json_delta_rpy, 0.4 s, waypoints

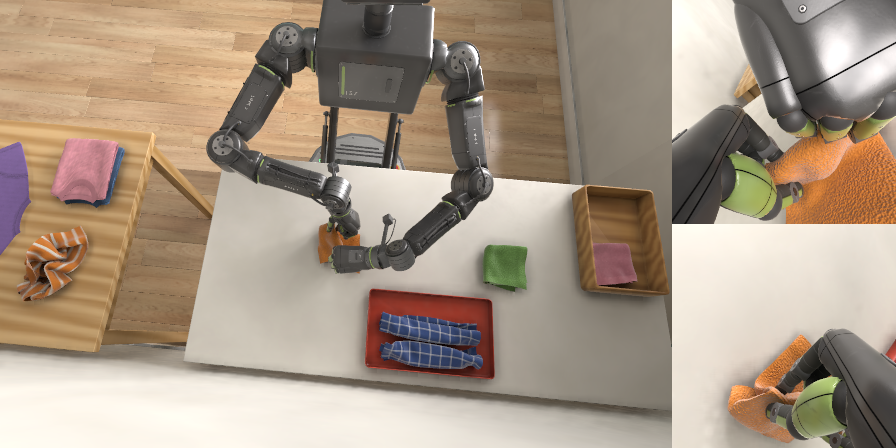R 444 -55 56, 28 -45 -85, -9 86 -49, 0, tips 15 34 125, 16 54 126, 7 45 62, -10 43 56, -22 42 51. L 529 -41 43, 2 -36 -93, -9 93 -36, 2, tips 15 -31 125, 17 -51 126, 6 -45 63, -10 -43 56, -22 -42 51. Base. Camera 750 -16 1125, -29 -3 -96, -12 99 0

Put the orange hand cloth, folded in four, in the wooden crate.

{"right": {"position": {"x": 0.5, "y": 0.0, "z": -3.6}, "rotation": {"roll": 15.2, "pitch": 1.8, "yaw": 0.2}, "thumb": {"thumb_x": 1.9, "thumb_y": 23.8, "thumb_z": -8.6}, "index": {"index_x": 5.0, "index_y": -24.0, "index_z": -10.8}, "middle": {"middle_x": 0.0, "middle_y": 0.0, "middle_z": -0.1}, "ring": {"ring_x": -0.2, "ring_y": 0.3, "ring_z": -0.2}, "little": {"little_x": 0.6, "little_y": -0.8, "little_z": 0.2}}, "left": {"position": {"x": 0.9, "y": -0.6, "z": -1.2}, "rotation": {"roll": 13.3, "pitch": 1.0, "yaw": 0.2}, "grip": 0.00, "thumb": {"thumb_x": 1.8, "thumb_y": -22.7, "thumb_z": -7.9}, "index": {"index_x": 3.7, "index_y": 21.0, "index_z": -8.7}, "middle": {"middle_x": 0.0, "middle_y": 0.0, "middle_z": -0.1}, "ring": {"ring_x": -0.1, "ring_y": -0.3, "ring_z": -0.2}, "little": {"little_x": 0.4, "little_y": 0.0, "little_z": 0.0}}, "base": {"forward": 0.1, "left": -0.1, "turn_left": 0.0}}
